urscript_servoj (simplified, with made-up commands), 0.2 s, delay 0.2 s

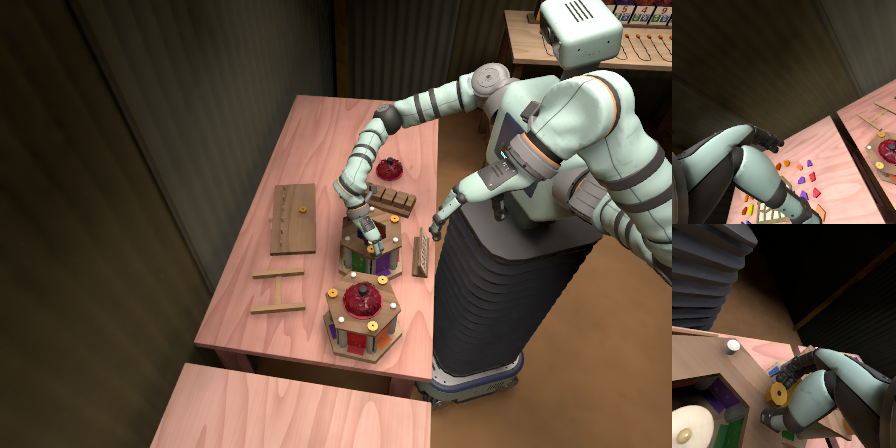R joints 60 33 -62 81 118 -76 -35, 439 -18 1024, 0 -1 -100, -26 97 -1, 36, tips 13 15 104, 20 63 105, 6 63 105. L joints 119 86 -68 86 141 -123 72, 421 342 1529, 0 0 -100, -100 0 0, 81, tips 13 10 103, 18 -89 104, 3 -90 105. Torso joints 409. Base. Camera 684 683 1987, -13 -64 -76, -97 24 -3
right: servoj([1.0511, 0.5674, -1.0889, 1.4214, 2.0677, -1.3344, -0.6035])
right: rq_move(143)
right: set_thumb([0.013, 0.015, 0.104])
right: set_index([0.020, 0.063, 0.105])
right: set_middle([0.006, 0.063, 0.105])
left: servoj([2.0812, 1.4985, -1.1805, 1.5021, 2.4615, -2.1415, 1.2548])
left: rq_move(0)
left: set_thumb([0.013, 0.010, 0.103])
left: set_index([0.018, -0.089, 0.104])
left: set_middle([0.003, -0.090, 0.105])
set_torso([0.409])
set_base([0.000, 0.000, 0.0000])

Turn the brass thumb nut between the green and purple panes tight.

right: servoj([1.2030, 0.3114, -1.1198, 0.9635, 2.4929, -2.0002, -1.1712])
right: rq_move(169)
right: set_thumb([0.013, 0.020, 0.104])
right: set_index([0.020, 0.059, 0.105])
right: set_middle([0.006, 0.059, 0.105])
left: servoj([2.0818, 1.4999, -1.1804, 1.5035, 2.4628, -2.1419, 1.2556])
